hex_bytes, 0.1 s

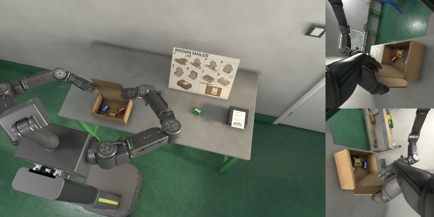R -238 1269 663, -18 87 47, -97 -8 -22, 45, tips 12 10 104, 18 68 105, 4 68 105, -10 69 103, -22 71 91. L -491 1270 724, 38 86 33, -75 8 65, 45, tips 11 -10 104, 18 -68 105, 4 -68 105, -10 -69 102, -22 -71 92. Base. Camera 2237, -2 91 41, 100 3 0

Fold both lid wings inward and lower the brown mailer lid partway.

81F83D7FE8787EF8BD6C78008008008008008008008008008008008008008008008217CD8077887EB745694800800800800800800800800800800800800800800800800800800
